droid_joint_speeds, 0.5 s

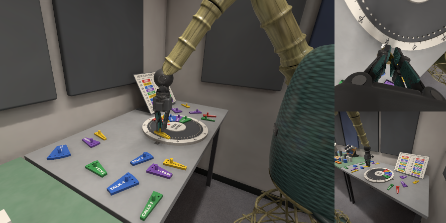R joints 147 -12 15 113 4 -32 101, 652 -17 83, 0 1 -100, -100 -8 0, 11. Torso joints 560. Camera 353 644 417, 36 -87 -33, -92 -40 5

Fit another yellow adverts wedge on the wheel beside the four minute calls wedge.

[0.09, 0.07, -0.43, 0.28, 0.44, 0.11, 0.52, 1.00, 0.000]
